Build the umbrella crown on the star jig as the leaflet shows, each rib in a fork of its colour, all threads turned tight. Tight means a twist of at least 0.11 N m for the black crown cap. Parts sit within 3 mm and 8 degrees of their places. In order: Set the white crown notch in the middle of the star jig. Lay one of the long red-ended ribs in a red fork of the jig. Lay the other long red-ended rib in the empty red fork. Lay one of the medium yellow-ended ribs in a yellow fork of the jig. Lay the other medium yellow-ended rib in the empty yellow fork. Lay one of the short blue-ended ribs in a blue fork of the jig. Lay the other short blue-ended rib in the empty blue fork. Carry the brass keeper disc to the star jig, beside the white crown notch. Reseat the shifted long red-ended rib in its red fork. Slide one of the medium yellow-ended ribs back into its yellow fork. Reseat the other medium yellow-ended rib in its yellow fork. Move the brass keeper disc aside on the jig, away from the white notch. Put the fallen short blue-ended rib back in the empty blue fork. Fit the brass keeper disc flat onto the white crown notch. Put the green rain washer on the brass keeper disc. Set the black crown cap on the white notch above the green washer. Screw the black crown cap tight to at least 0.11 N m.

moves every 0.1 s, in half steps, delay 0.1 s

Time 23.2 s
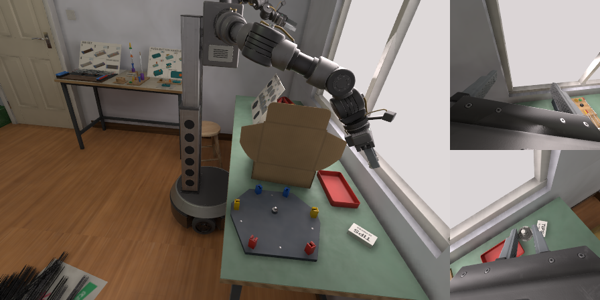C531 R621598394558577473457500410029e525520429 L617514672592534482474521406110e520475737

R406578473499500499500
R404578484499498499500
R399574492501496499500
R398566499501494499500
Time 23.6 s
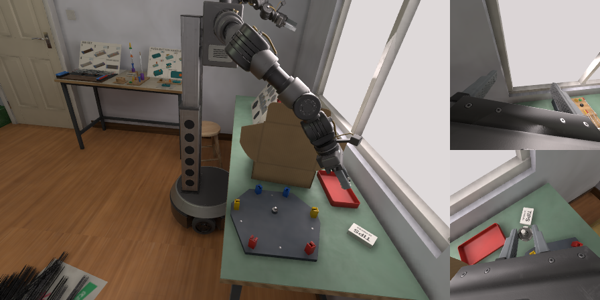C531 R601614390559576473458500409029e515521427 L617514672592534482474521406110e520475737

R393562507500494500500
R393558516500492500500
R389554523500492500500
R392550528501492499500
